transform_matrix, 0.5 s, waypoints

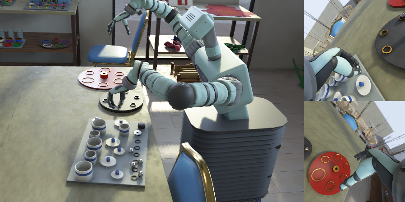R 556 -335 273, 0 0 -100, 100 0 0, 81, tips 13 -10 103, 18 89 104, 3 90 105. L 592 101 80, -1 1 -100, -98 18 1, 13, tips 12 -26 105, 17 -50 106, 3 -52 105. Base. Camera 676 1303 765, -17 -86 -48, -99 16 7
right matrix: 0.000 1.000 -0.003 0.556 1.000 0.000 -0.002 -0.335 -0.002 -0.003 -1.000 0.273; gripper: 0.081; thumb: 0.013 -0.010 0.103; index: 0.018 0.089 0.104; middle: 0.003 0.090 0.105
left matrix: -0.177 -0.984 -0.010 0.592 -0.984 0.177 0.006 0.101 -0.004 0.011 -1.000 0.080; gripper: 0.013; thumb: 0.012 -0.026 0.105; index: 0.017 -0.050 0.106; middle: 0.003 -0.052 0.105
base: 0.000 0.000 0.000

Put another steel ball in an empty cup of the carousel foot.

right matrix: 0.000 1.000 -0.002 0.556 1.000 0.000 0.000 -0.335 0.000 -0.002 -1.000 0.274
left matrix: -0.327 -0.945 -0.005 0.622 -0.945 0.328 -0.002 -0.020 0.004 0.004 -1.000 0.076; gripper: 0.000; thumb: 0.014 -0.038 0.102; index: 0.017 -0.043 0.103; middle: 0.003 -0.050 0.104
